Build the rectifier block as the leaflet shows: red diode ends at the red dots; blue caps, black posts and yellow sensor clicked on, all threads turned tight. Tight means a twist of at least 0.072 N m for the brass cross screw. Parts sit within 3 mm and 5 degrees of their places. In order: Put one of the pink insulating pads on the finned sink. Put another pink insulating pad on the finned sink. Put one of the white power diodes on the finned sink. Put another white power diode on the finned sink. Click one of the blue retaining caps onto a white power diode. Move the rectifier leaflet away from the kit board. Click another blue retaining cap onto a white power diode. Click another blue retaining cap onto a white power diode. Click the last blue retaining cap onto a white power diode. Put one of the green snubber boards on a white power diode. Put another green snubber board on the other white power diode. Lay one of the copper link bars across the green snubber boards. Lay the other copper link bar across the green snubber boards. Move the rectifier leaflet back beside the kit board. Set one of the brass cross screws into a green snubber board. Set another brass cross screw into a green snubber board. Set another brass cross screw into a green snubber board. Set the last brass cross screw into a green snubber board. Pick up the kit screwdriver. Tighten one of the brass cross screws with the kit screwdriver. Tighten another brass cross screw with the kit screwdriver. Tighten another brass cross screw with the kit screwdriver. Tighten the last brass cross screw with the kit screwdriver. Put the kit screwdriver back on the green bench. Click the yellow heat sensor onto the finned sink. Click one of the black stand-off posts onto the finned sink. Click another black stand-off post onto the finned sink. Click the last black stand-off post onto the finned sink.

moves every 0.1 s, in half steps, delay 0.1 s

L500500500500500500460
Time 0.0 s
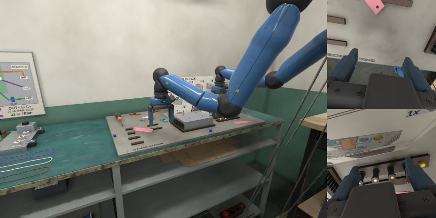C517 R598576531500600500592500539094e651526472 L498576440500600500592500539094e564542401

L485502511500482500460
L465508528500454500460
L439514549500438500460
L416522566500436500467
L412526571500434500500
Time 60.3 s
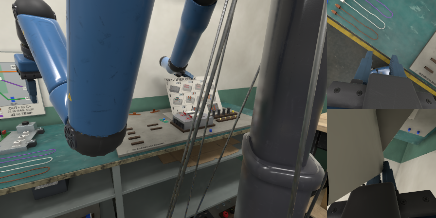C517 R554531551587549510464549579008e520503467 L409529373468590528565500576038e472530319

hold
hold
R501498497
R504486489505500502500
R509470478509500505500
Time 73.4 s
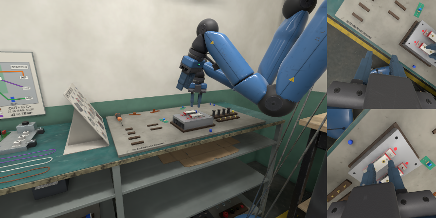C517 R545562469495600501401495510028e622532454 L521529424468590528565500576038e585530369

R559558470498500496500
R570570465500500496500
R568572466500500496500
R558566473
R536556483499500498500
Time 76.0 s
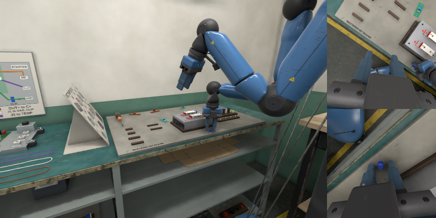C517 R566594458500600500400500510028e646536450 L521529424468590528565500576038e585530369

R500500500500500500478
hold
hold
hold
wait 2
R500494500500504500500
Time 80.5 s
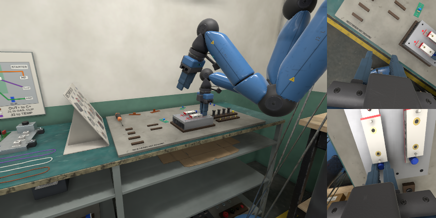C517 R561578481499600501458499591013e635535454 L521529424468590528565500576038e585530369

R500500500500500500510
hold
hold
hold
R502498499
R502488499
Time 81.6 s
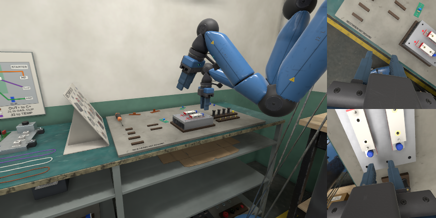C517 R564570490499600500466500594028e634534456 L521529424468590528565500576038e585530369

R539482614503526501500
R540486616505526502500
R540486618504524503500
R540486616503524501500
R541486615501524497500
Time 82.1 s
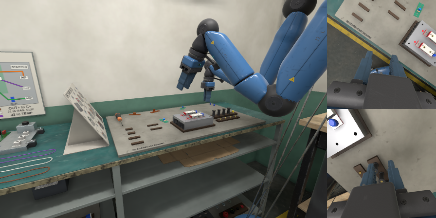C517 R575566521497600501489499599028e631533465 L521529424468590528565500576038e585530369

R542486617498526496500
R542484617498526496500
R542486617499524498500
R540486616502524499500
R540484616502526499500
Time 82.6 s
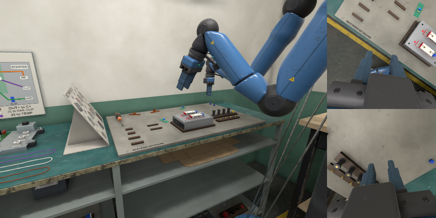C517 R587562553499600499513501599028e626526484 L521529424468590528565500576038e585530369

R540484616502526499500
R540484616502524499500
R540486616502524499500
R539486614502526499500
R535486603502526499500
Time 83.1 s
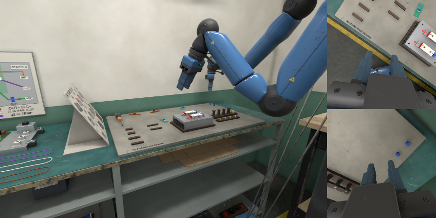C517 R599558585500600499536501593028e625511508 L521529424468590528565500576038e585530369

R530486587503524501500
R522490565503524501500
R515492546502524499500
R508494525502518499500
R500496509
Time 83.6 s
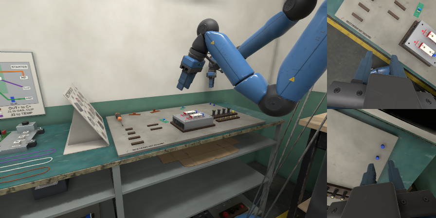C517 R606556604500600500557500582028e626489526 L521529424468590528565500576038e585530369

hold
R498500501
hold
hold
R500504500 L500504500
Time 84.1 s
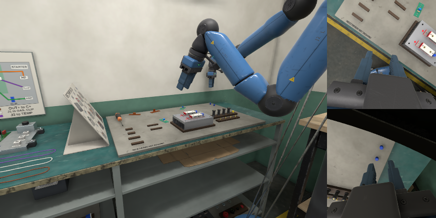C517 R606556604500600500558500582028e626487527 L521529424468590528565500576038e585530369

R500514500e500516500 L500516500e500516500
R500528500e502536499 L502530499e498532501
R500542500e500544500 L500542500e500542500
R500550500e501538502 L498550501e505544496
R500550500e499536503 L500550500e505542496
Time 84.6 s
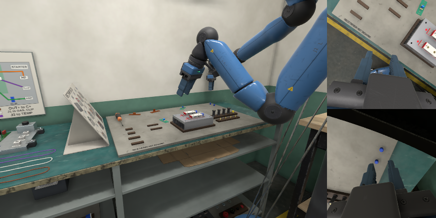C517 R606562604500600500558500582028e626493527 L521535424468590528565500576038e585536369

R500542500e501538502 L502542499e502540499
R500536500e500540500 L502538499e500540500
R500536500e500542500 L499536498e498540501
R499540498e500542500 L499540498e498542501
R500542500e500542500 L500540500e500542500
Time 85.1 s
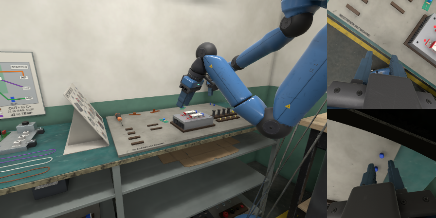C517 R606576604500600500558500582028e626503528 L521549424468590528565500576038e586547369

R500542500e500542500 L500542500e500542500
R500540500e500542500 L500540500e500542500
R502536499e502544499 L500536500e498540501
R502526499e501546497 L500526500e494536505
R500514500e502528499 L502514499e495522504
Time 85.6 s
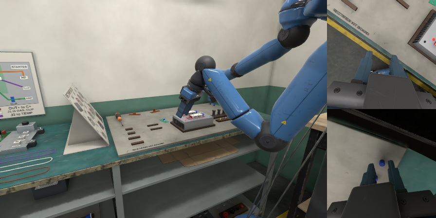C517 R606587604500600500558500582028e626515528 L521560424468590528565500576038e586559369

hold
hold
hold
hold
R499506498500486500500
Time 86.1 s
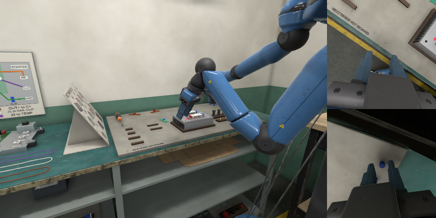C517 R606588604500600500558500582028e626519527 L521560424468590528565500576038e585562369

R499512498500472500500
R499514498500466500500
R499512498500468500500
R499516498500480500500
R499518498
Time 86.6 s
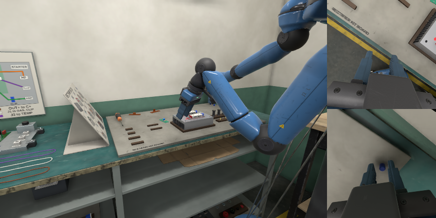C517 R605591604500600500536500593028e626518528 L521561424468590528565500576038e585562369

R502514499
R500510500
R500504500
hold
hold
hold
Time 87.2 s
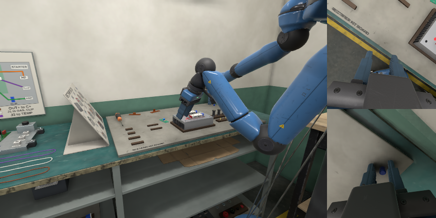C517 R605594604500600500535500594028e626516529 L521561424468590528565500576038e585562369

R500500500500500500478
hold
hold
hold
hold
hold
